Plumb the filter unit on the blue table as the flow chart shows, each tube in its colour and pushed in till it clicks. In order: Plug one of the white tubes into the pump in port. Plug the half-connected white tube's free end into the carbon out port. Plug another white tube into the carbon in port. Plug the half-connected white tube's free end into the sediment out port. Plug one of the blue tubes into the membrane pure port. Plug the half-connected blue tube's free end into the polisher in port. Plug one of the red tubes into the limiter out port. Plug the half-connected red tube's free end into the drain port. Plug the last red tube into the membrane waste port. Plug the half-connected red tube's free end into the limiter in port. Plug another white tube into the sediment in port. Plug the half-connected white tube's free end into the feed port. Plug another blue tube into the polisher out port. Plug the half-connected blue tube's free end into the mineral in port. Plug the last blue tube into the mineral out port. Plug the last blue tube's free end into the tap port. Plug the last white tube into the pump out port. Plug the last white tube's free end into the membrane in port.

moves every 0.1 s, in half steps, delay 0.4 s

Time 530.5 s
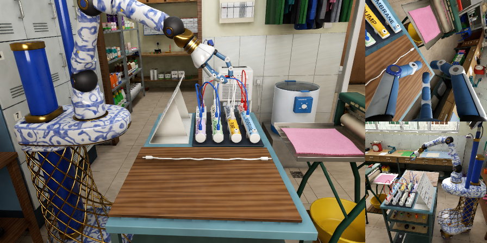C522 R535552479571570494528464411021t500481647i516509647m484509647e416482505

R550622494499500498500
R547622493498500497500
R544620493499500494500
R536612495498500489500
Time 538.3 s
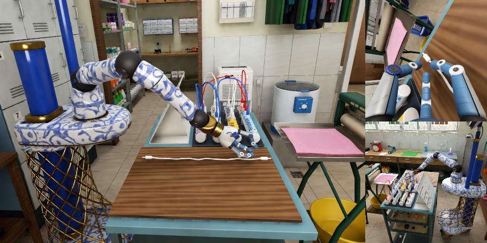C522 R562624476583555492446584505021t500481646i516509647m484510647e450535478

R510516501
R504512500
R504510500t500504500i496498500m503498500
R500506500t500505500m504497500
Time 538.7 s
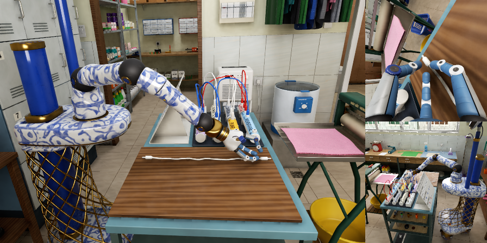C522 R568628476583555494445584504021t500481646i516509647m484510647e452542478

R498504501t500505500i496498500
R498504501t500505500i495498500m504499500
Rt500505500i495498500m505499500
R500504500t500505500i495499500m505499500
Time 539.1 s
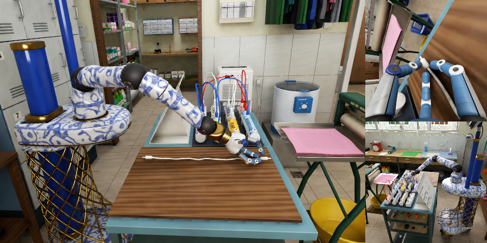C522 R569631476584555494446584504019t500482646i515508646m484508646e453546479

Rt500505500i495498500m504499500
R499502498t500503500i495498500m505499500
Rt500499500i494498500m506499500
R500502500i493497499m507498499
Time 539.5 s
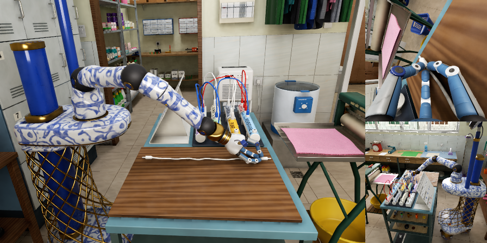C522 R569632476584555494446584504007t500489647i510505647m489505646e453546479

Ri492497498m508498498
Rt500502499i494499497m506500498
Rt500507497i488496494m512497494
R500498500t500515492i478491485m522491486
